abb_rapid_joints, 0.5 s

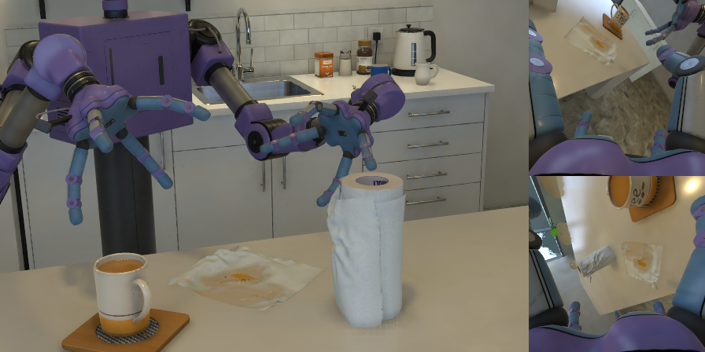R joints 39 46 103 80 -106 -88, 717 -476 1242, 76 4 -64, -44 76 -48, 195, tips 0 -137 159, 138 0 162, 0 137 162, -137 0 162. L joints 49 -5 70 107 -120 155, 710 -42 1164, 2 -94 -35, -6 -35 94, 177, tips 0 99 180, 145 0 159, 0 -98 180, -146 0 157. Camera 1782 -1286 1633, -67 69 -29, 72 69 -2
T_ROB_R: MoveAbsJ [39.1,45.7,102.7,80.4,-106.4,-88.0], vmax, fine, tool0;
T_ROB_R: g_MoveTo 195.4;
T_ROB_R: Set_thumb [0.0,-137.2,158.7];
T_ROB_R: Set_index [137.5,-0.3,161.9];
T_ROB_R: Set_middle [0.0,136.6,162.3];
T_ROB_R: Set_ring [-137.2,0.1,162.0];
T_ROB_L: MoveAbsJ [48.7,-5.2,69.7,107.5,-119.7,154.9], vmax, fine, tool0;
T_ROB_L: g_MoveTo 177.0;
T_ROB_L: Set_thumb [0.0,98.6,180.0];
T_ROB_L: Set_index [144.6,0.1,158.9];
T_ROB_L: Set_middle [-0.3,-98.0,180.0];
T_ROB_L: Set_ring [-146.0,-0.1,157.5];

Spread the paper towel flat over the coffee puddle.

T_ROB_R: MoveAbsJ [44.6,21.8,101.0,65.2,-119.8,-69.6], vmax, fine, tool0;
T_ROB_R: Set_index [138.0,-0.3,161.5];
T_ROB_R: Set_middle [0.0,137.9,161.3];
T_ROB_R: Set_ring [-137.9,0.1,161.5];
T_ROB_L: MoveAbsJ [50.3,1.1,73.6,110.4,-125.0,160.9], vmax, fine, tool0;
T_ROB_L: g_MoveTo 194.9;
T_ROB_L: Set_thumb [0.0,109.7,178.6];
T_ROB_L: Set_index [146.2,0.1,157.4];
T_ROB_L: Set_middle [-0.3,-109.7,179.0];
T_ROB_L: Set_ring [-145.6,-0.2,157.4];
